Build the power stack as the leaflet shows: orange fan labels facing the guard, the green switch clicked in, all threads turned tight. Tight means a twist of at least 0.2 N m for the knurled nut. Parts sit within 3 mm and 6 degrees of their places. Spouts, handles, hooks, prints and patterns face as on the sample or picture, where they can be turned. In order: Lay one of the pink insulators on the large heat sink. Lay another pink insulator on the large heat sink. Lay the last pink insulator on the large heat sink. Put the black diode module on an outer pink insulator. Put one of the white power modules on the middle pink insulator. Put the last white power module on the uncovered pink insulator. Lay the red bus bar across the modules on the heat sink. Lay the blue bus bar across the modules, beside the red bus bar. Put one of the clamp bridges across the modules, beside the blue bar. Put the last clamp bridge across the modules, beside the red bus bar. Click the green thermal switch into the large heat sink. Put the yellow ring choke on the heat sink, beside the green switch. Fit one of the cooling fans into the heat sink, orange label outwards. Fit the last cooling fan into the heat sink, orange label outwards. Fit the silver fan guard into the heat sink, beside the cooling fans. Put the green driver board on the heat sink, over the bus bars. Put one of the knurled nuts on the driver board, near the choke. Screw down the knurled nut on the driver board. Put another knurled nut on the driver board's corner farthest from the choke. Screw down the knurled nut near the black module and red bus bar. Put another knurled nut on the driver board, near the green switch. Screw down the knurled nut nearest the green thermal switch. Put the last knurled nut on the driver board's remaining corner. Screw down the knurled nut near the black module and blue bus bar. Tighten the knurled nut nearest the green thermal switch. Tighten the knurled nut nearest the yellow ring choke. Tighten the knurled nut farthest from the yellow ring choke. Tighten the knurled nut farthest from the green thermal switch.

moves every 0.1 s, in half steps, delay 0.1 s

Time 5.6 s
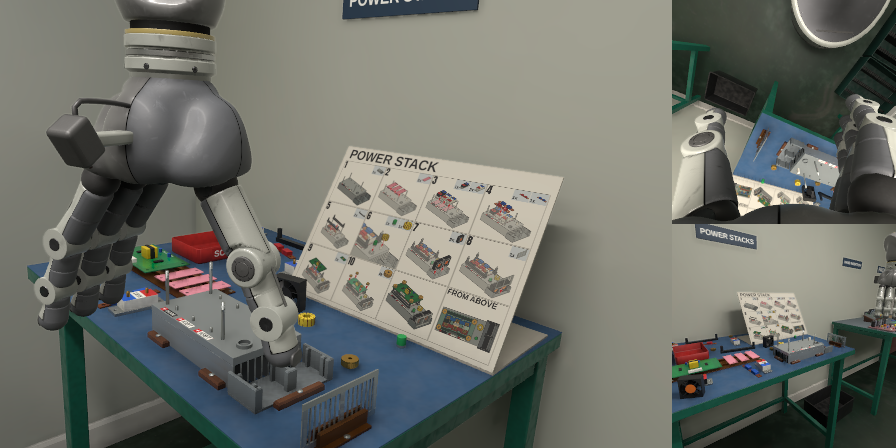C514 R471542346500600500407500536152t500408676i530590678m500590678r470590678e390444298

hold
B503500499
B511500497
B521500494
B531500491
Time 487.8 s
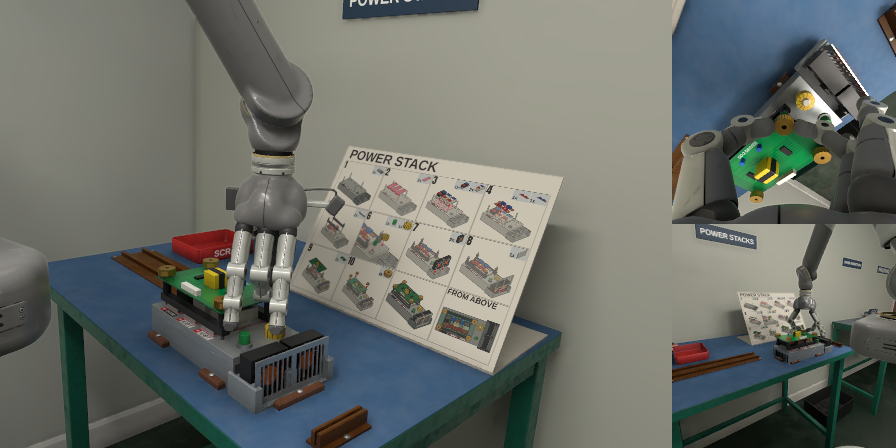C514 R479571436499600500509500400024t500475658i530602674m500523660r470598676e428427400

R500500500500392500500i500506496r500508496e522496476
R500500500500392500500t500499500i500512492m500501500r500515491
R502500500500392500500i500513491m500501500r500514491
R498500500500394500500i500513491r500511493
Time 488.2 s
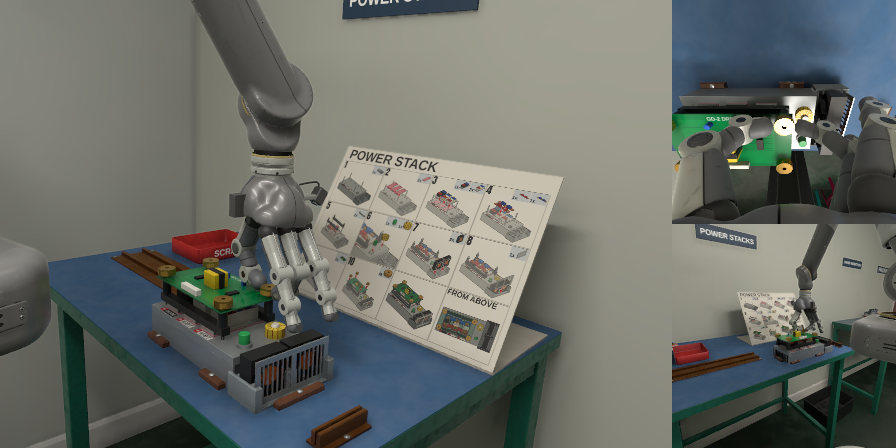C514 R479571436500600499580500440027t500474658i530609669m500524660r470608670e432426395

R498500500500394500500i500511492r500511491
R500500500500394502500i500508493r500510492
R502500500500392502500i500505496r500508493
R500500500500392500500i500504496r500505496
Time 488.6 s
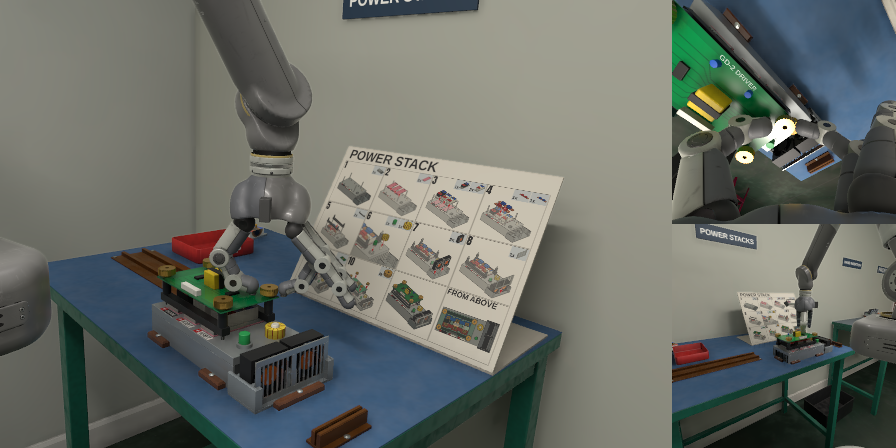C514 R479571436500600500598500520028t500473658i530620661m500524660r470620661e435426391

R500498498500394500500i500503497r500503497
R500498498500394500500i500505496
R500500500500394500500
R500502500500392502500t500505500i500505496m500495500
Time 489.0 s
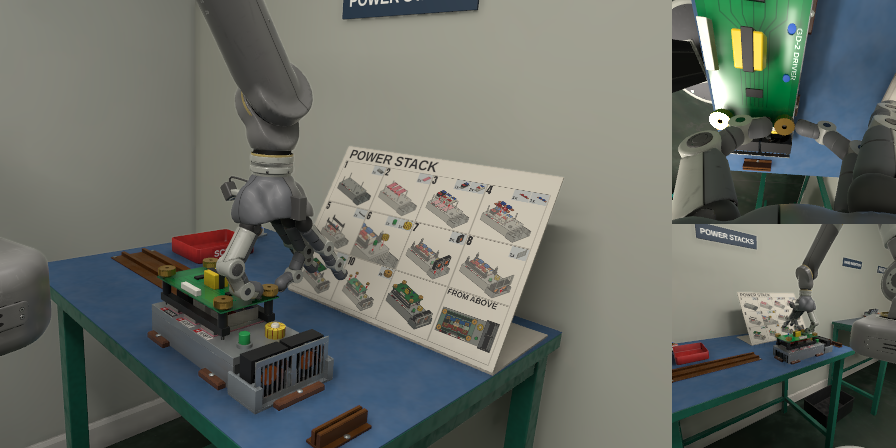C514 R479571436501600500551500586028t500473658i530621660m500525660r470624657e438426388

R500500500500392502500
R500500500500414500500m500495500
R500500500500460500500t500499500m500498499
R500500500500492500500t500501499i500498502m500494497r500497503
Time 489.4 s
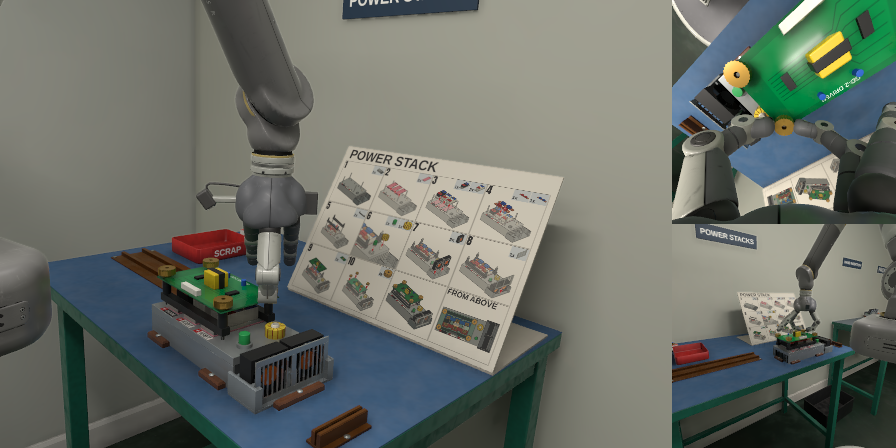C514 R479571436500600500483500598021t500477658i530625657m500521661r470624657e441427385

Rt500504497i500493506m500491495r500494505
Rt500506497m500489495r500493506
R500500500500522500500t500507497i500492506m500489495r500492506
R500500500500564500500i500492506r500492506
